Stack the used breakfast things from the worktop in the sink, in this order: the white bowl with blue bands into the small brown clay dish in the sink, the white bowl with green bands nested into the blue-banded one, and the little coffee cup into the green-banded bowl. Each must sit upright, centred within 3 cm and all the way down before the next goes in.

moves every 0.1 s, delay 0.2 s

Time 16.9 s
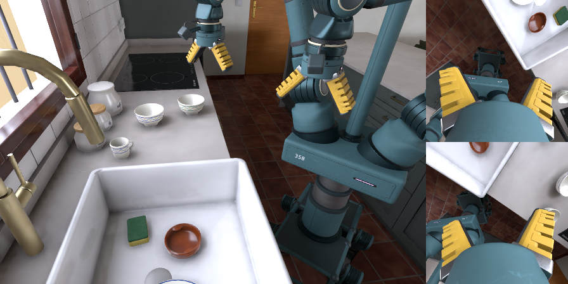C534 R496559439500600500421500561087e562500491 L549556369500600500421500561087e632502385

hold
R499501502500501500500
R497503505500502499496
R494506509499505499500
R491509513498508498494
R488512518497511497500
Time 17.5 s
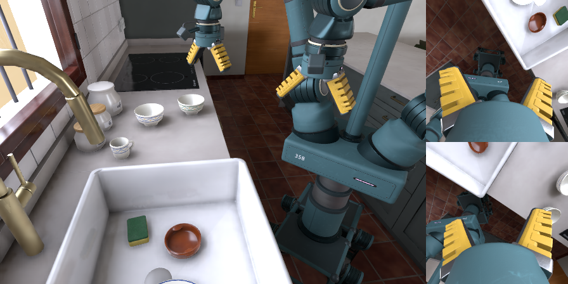C534 R496560440501600500422501563083e562500491 L549556369500600500421500561087e632502385

R485516523497514497493
R483518527496515497500
R481520529495517497493
R480520530495517497500
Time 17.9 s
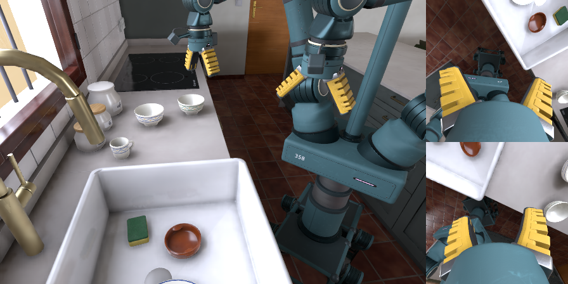C534 R490566448504600495435506576073e561500491 L549556369500600500421500561087e632502385

R481520530495517497492
R480520530495518497500
R480520529495517498493
R480520531495518499500
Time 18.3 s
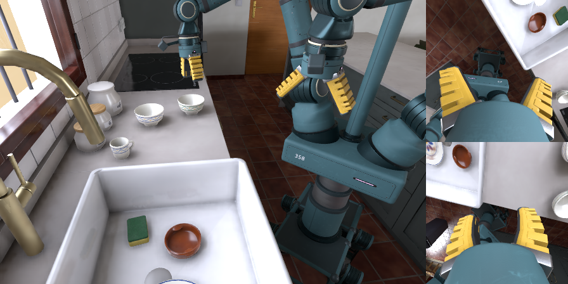C534 R481575462507599486457516589061e557501489 L549556369500600500421500561087e632502385

R480520531495518499492
R481520530494517499500
R481520530494517500492
R480520530495517500500
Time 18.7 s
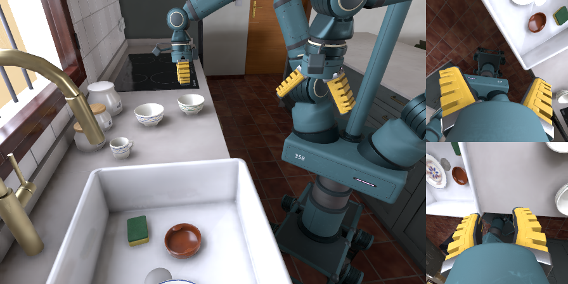C534 R473583475505597476482524595051e549503486 L549556369500600500421500561087e632502385

R480520530495517500491
R480521530494518501500
R481520529494518501493
R481520530495517501500
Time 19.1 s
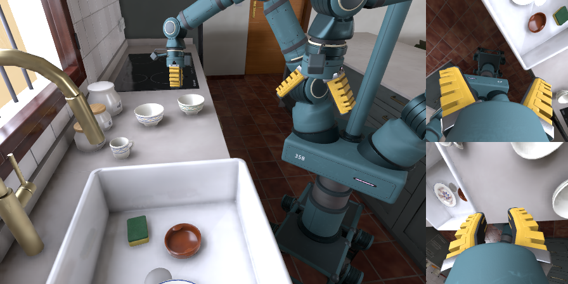C534 R464592488498595468507532594038e539508484 L549556369500600500421500561087e632502385

R480520530495517502500
R480520530494517503500
R480520530494518503500
R481520529495517503500
